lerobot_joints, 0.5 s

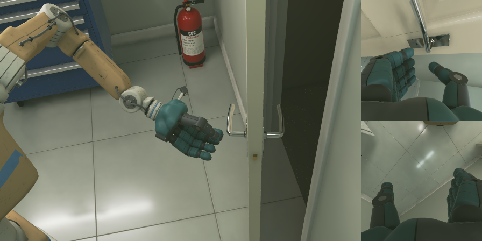R joints 51 12 45 14 -95 -85, 662 -241 967, 0 0 -100, 0 100 0, 156, tips 0 -96 181, 43 93 184, 14 93 184, -14 93 184, -43 93 184. L joints -44 55 107 -86 -18 -47, 350 578 1009, 93 18 -33, 35 -10 93, 37, tips 0 33 180, 43 -30 183, 14 -30 183, -14 -30 183, -43 -30 183. Torso joints 685. Camera 891 -86 2162, -45 45 -77, 80 59 -12
{"right_j1.pos": 51.2, "right_j2.pos": 11.9, "right_j3.pos": 45.0, "right_j4.pos": 13.9, "right_j5.pos": -94.7, "right_j6.pos": -84.6, "right_grip.pos": 100, "right_thumb_x.pos": 0.0, "right_thumb_y.pos": -95.8, "right_thumb_z.pos": 180.6, "right_index_x.pos": 42.7, "right_index_y.pos": 92.8, "right_index_z.pos": 183.7, "right_middle_x.pos": 14.2, "right_middle_y.pos": 92.8, "right_middle_z.pos": 183.7, "right_ring_x.pos": -14.2, "right_ring_y.pos": 92.8, "right_ring_z.pos": 183.7, "right_little_x.pos": -42.7, "right_little_y.pos": 92.8, "right_little_z.pos": 183.7, "left_j1.pos": -44.4, "left_j2.pos": 55.3, "left_j3.pos": 107.5, "left_j4.pos": -85.8, "left_j5.pos": -17.7, "left_j6.pos": -47.5, "left_grip.pos": 24, "left_thumb_x.pos": 0.0, "left_thumb_y.pos": 32.9, "left_thumb_z.pos": 179.7, "left_index_x.pos": 42.7, "left_index_y.pos": -30.3, "left_index_z.pos": 183.1, "left_middle_x.pos": 14.2, "left_middle_y.pos": -30.3, "left_middle_z.pos": 183.1, "left_ring_x.pos": -14.2, "left_ring_y.pos": -30.3, "left_ring_z.pos": 183.1, "left_little_x.pos": -42.7, "left_little_y.pos": -30.3, "left_little_z.pos": 183.1, "t1.pos": 685.3}

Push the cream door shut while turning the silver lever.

{"right_j1.pos": 51.2, "right_j2.pos": 11.9, "right_j3.pos": 44.8, "right_j4.pos": 13.8, "right_j5.pos": -94.6, "right_j6.pos": -84.6, "right_grip.pos": 100, "right_thumb_x.pos": 0.0, "right_thumb_y.pos": -95.8, "right_thumb_z.pos": 180.6, "right_index_x.pos": 42.7, "right_index_y.pos": 92.8, "right_index_z.pos": 183.7, "right_middle_x.pos": 14.2, "right_middle_y.pos": 92.8, "right_middle_z.pos": 183.7, "right_ring_x.pos": -14.2, "right_ring_y.pos": 92.8, "right_ring_z.pos": 183.7, "right_little_x.pos": -42.7, "right_little_y.pos": 92.8, "right_little_z.pos": 183.7, "left_j1.pos": -48.0, "left_j2.pos": 51.7, "left_j3.pos": 107.0, "left_j4.pos": -80.8, "left_j5.pos": -34.7, "left_j6.pos": -42.4, "left_grip.pos": 26, "left_thumb_x.pos": 0.0, "left_thumb_y.pos": 34.0, "left_thumb_z.pos": 180.0, "left_index_x.pos": 42.7, "left_index_y.pos": -31.4, "left_index_z.pos": 183.0, "left_middle_x.pos": 14.2, "left_middle_y.pos": -31.4, "left_middle_z.pos": 183.0, "left_ring_x.pos": -14.2, "left_ring_y.pos": -31.4, "left_ring_z.pos": 183.0, "left_little_x.pos": -42.7, "left_little_y.pos": -31.4, "left_little_z.pos": 183.0, "t1.pos": 685.3}
